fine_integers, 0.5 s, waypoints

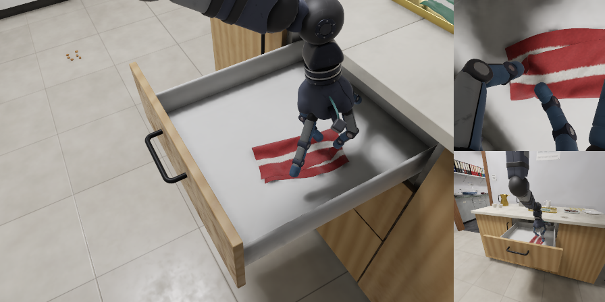R 257 -86 676, 12 -17 -98, -34 92 -20, 23, tips 0 -20 146, 112 0 131, 0 20 147, -114 0 129. Base. Camera -106 -419 1204, 25 59 -77, 88 -46 -6
25651,-8647,67560,-5433,29861,-2885,2335,0,-1966,14644,11237,35,13120,20,1969,14651,-11439,8,12910,0,0,0

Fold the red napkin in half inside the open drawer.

26330,-8613,66775,-7113,29059,-3597,2322,0,-1889,14602,11512,35,12852,20,1971,14639,-11512,9,12856,0,0,0
